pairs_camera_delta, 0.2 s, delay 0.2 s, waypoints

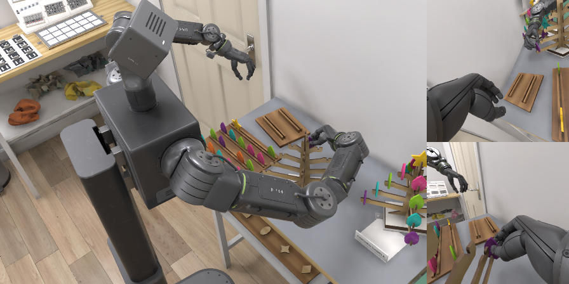R 324 -3 1450, -56 36 75, 30 -75 59, 0, tips 12 34 103, 17 47 105, 3 46 104, -10 61 102, -23 63 92. L 112 -239 1627, 21 82 53, -97 10 23, 14, tips 10 -28 104, 18 -55 105, 3 -54 105, -10 -61 102, -23 -63 92. Base. Camera 1139, -13 -72 -69

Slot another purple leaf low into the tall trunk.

R: position x=+1 y=+6 z=+6 rotation rx=+0.0 ry=+0.1 rz=+0.0 grip=+1 thumb thumb_x=+0 thumb_y=+8 thumb_z=-3 index index_x=-1 index_y=-3 index_z=-1 middle middle_x=+0 middle_y=-3 middle_z=-2 little little_x=+0 little_y=+0 little_z=+0 | L: position x=-1 y=+0 z=+0 thumb thumb_x=+0 thumb_y=+0 thumb_z=+0 ring ring_x=+0 ring_y=-1 ring_z=+0 little little_x=+0 little_y=+0 little_z=+0 | base forward=+0 left=+0 turn_left=+0.0
